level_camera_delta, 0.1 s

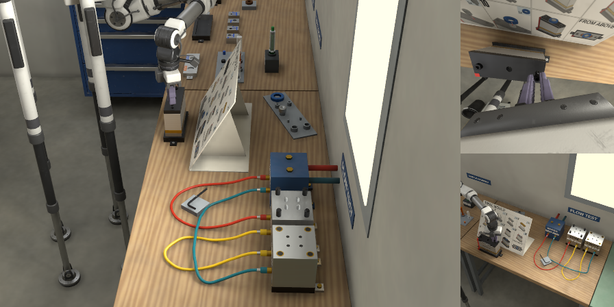R -208 1069 1760, -1 100 0, 32 0 -95, 12. Base. Camera 1230, -1 59 81, 100 1 0

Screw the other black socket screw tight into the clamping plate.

R500506500500500500488 B500500500
